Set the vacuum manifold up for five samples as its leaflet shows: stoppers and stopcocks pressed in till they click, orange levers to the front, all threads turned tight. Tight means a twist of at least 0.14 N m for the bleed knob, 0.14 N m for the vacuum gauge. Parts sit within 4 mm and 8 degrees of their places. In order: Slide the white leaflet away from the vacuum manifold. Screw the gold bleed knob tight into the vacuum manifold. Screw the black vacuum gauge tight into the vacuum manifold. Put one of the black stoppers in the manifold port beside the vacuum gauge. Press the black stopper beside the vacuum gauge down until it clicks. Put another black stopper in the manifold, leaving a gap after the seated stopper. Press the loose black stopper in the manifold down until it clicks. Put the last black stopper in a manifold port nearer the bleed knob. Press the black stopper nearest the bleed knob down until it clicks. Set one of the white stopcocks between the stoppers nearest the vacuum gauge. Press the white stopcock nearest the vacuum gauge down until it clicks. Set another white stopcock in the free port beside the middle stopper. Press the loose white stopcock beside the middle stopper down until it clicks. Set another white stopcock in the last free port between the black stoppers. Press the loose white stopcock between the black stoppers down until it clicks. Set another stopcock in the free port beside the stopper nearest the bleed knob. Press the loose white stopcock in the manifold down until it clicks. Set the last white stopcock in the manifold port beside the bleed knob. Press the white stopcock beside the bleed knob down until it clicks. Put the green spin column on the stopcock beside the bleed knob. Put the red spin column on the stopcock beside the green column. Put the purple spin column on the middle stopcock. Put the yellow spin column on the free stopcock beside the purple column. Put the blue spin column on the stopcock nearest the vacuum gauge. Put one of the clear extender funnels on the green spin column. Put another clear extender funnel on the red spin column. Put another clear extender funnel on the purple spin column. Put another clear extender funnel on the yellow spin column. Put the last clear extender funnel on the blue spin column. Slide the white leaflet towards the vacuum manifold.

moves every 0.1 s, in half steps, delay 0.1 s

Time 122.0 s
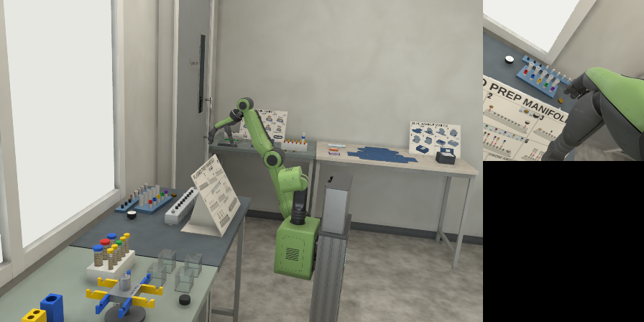C515 R477612760500600500405500531096t515488623i521606624m504606625r487607622e541623743

hold
E490508
E465529
E432558
E401584
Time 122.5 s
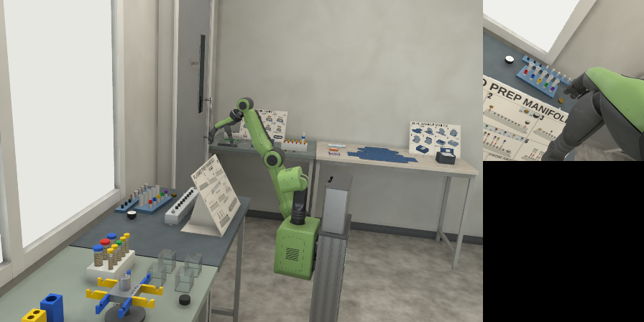C515 R477612760500600500405500531096t515488623i521606624m504606625r487607622e541623743

E384598
E385597
E405580
E438552
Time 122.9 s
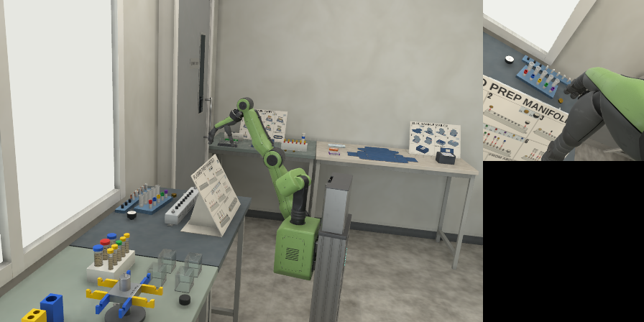C515 R477612760500600500405500531096t515488623i521606624m504606625r487607622e541623743

hold
hold
hold
hold
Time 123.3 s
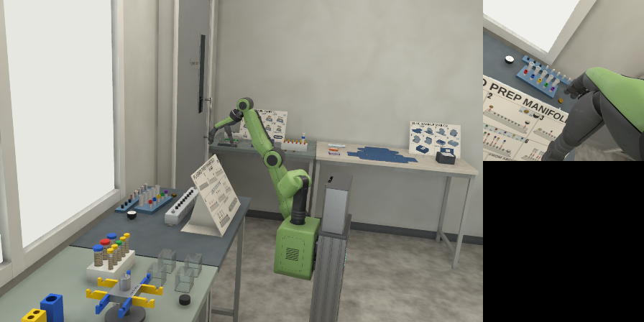C515 R477612760500600500405500531096t515488623i521606624m504606625r487607622e541623743

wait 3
R500496500e500496500
R500488500e500488500
R500478500e500478500
R500468500e500468500
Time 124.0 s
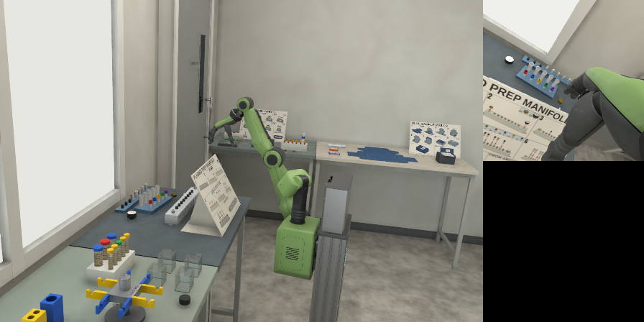C515 R477611760500600500405500531096t515488623i521606624m504606625r487607622e541621743

R500460500e497462500
R498454499e493462502
R498448499e493460502
R498444499e497456500
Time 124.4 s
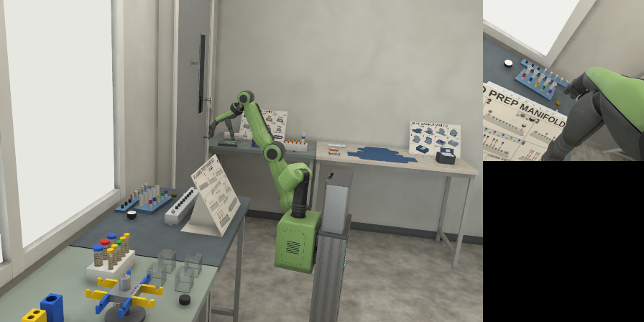C515 R477602760500600501405499531096t515488623i521606624m504606625r487607622e540612744

R500446500e500454500
R500448500e500456500
R499452502e500456500
R499452502e500456500
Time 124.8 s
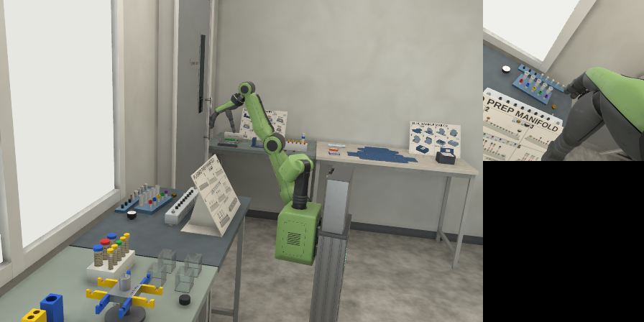C515 R477591760498600501405498531096t515488623i521606624m504606625r487607622e540602744

R498452499e500456500
R498452499e500456500
R498452499e500456500
R499448502e500456500
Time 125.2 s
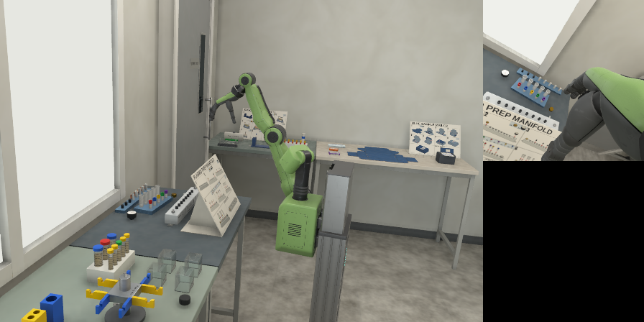C515 R477581759499600501405499531096t515488623i521606624m504606625r487607622e540592744

R499448502e500456500
R499452502e500456500
R498452499e500456500
R498450499e500456500
